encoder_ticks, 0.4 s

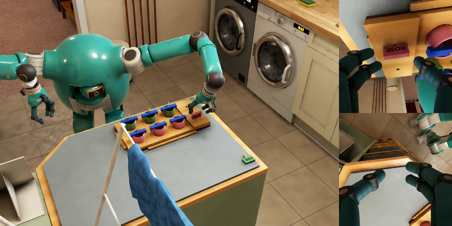R joints 140 79 -83 126 121 -87 -74, 379 -154 149, -6 6 -100, -86 50 9, 31, tips 0 -25 146, 12 24 147, -12 23 147. L joints 94 115 -70 92 -59 105 -75, 344 515 98, -36 -20 -91, 23 -97 12, 56, tips 0 38 147, 12 -41 146, -12 -29 148. Torso joints 339. Base. Camera 1636 279 1120, -78 6 -62, 9 100 -2
3635,2952,1101,3484,3424,1060,1207,31,0,-25,146,12,24,147,-12,23,147,3118,3361,1251,3097,1375,3248,1194,56,0,38,147,12,-41,146,-12,-29,148,339,0,0,2048

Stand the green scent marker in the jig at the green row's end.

3635,2952,1101,3484,3424,1060,1207,32,0,-25,146,12,24,147,-12,24,147,3149,3358,1317,3064,1379,3348,1216,60,0,39,145,12,-37,146,-12,-37,147,339,0,0,2048
